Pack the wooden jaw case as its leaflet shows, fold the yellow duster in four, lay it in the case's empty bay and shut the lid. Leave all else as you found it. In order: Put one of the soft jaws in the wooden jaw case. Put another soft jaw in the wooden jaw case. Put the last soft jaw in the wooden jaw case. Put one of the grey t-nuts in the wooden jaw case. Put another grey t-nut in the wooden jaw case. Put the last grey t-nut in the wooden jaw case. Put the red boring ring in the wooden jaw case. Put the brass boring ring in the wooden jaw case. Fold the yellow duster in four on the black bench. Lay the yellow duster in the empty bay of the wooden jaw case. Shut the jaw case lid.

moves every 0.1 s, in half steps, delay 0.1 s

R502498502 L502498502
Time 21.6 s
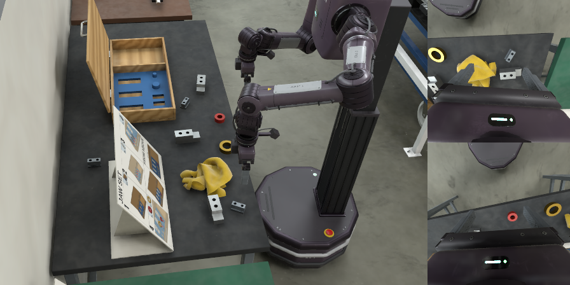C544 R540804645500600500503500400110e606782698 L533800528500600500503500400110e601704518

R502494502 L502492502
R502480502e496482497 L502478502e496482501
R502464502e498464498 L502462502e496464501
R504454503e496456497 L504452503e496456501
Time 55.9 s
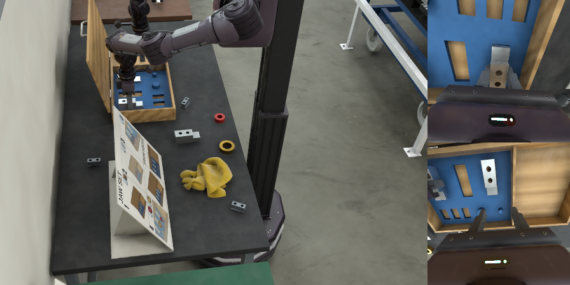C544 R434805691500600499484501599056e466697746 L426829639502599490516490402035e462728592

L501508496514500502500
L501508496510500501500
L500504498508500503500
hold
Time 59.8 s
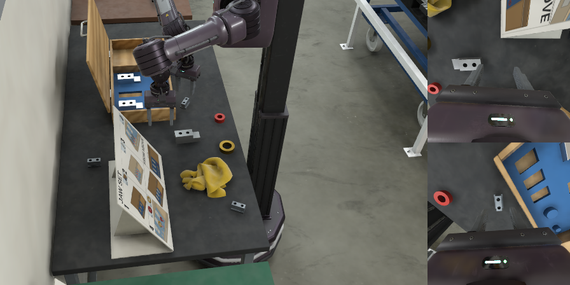C544 R481819652500600500407501536049e449714709 L462813593499598483400499497068e464705544

L540500461492558499500
L542502475494558501500e515504480
L542504490494560503500e514518484
L542504504494560503500e511528493
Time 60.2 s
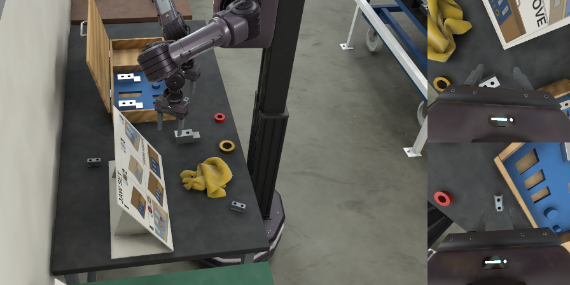C544 R481819652501600500407501536049e449714710 L471814585491598480409499541068e468704538

L540506520495558503500e510538499
L540508536495558503500e498540516
L538508546495558505500
L538506550497554506500
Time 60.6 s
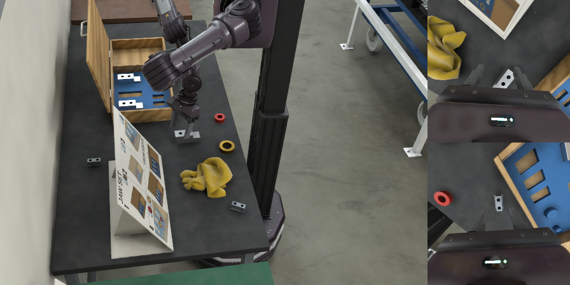C544 R481819652500600500407501536049e449714710 L479815588480597484437500578068e469712538

L536506547497548504500
L529506540497540504500
L522504531497530504500
L515502520500520502500
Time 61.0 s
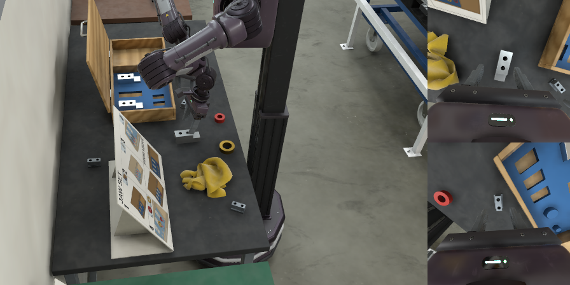C544 R481819652501600500407501536049e449714710 L486817598471595491470500595068e465718549

L511502512500512500500
L505500505
hold
hold
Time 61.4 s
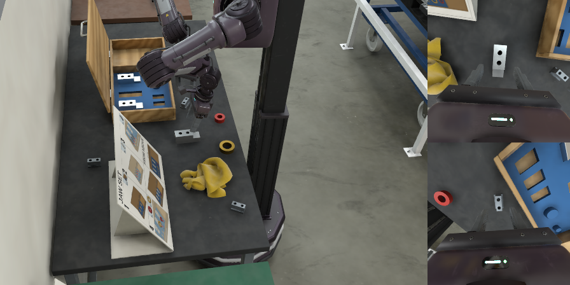C544 R481819652501600500407501536049e449714710 L488818601470595493480501598068e464720553

hold
hold
R502500502 L502498502
L501498504
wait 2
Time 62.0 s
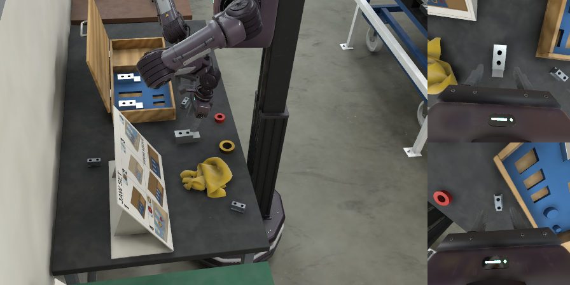C544 R481819652500600500407501536049e449714710 L488817601470595493480501598068e464720553

L498512500e505500491
L494526499e511504477
L492538497e513504476
L489546494e511502481
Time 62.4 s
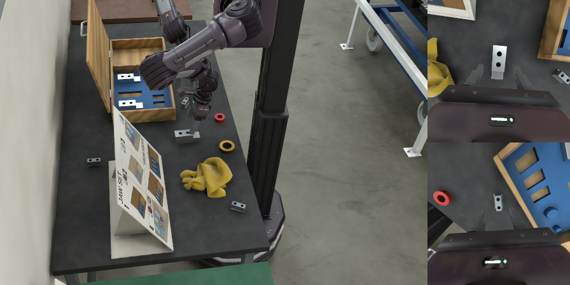C544 R481819652501600500407501536049e449714710 L487822601470595493480501598068e465721551

L486546496e508502487
L488540498e507504491
L492528501e507504493
L496516499e505502495
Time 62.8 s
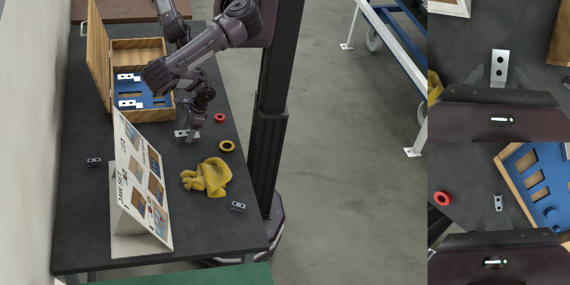C544 R481819652500600500407501536049e449714710 L484831600470595493480501598068e468723548

Le503500496
hold
L502498502
L502500502500500502460
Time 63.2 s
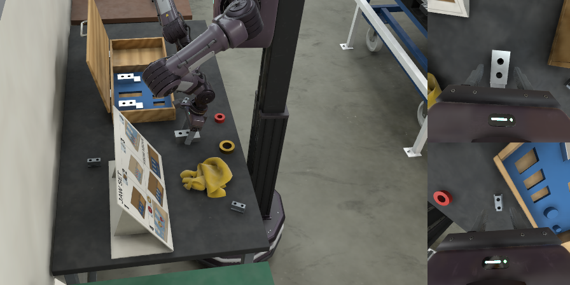C544 R481819652501600500407501536049e449714710 L483833600470595493480501598068e468724547

L502500502500500502460
L502498500500500500460
hold
hold
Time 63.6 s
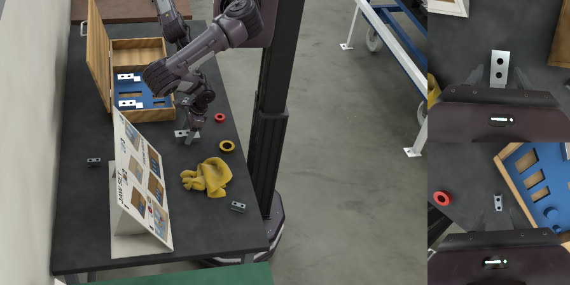C544 R481819652501600500407501536049e449714710 L483833600470595493480501598062e468724547

L502500500500500500460
L502500500500500500460
hold
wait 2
R502484502500500500507 L502484500e513500480
